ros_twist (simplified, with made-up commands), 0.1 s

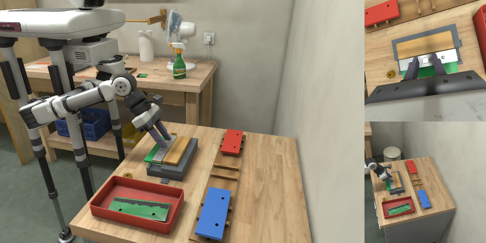R 620 -286 76, 55 3 -83, 4 -100 -2, 34. Base. Camera 923 -956 522, -30 84 -46, 94 33 -2

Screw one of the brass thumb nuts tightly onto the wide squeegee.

twist: {linear: {x: -0.010, y: 0.028, z: 0.042}, angular: {x: -0.65, y: 0.23, z: 1.00}}
gripper: {position: 0.034}
cmd_vel: {linear: {x: 0.000, y: 0.000}, angular: {z: 0.00}}
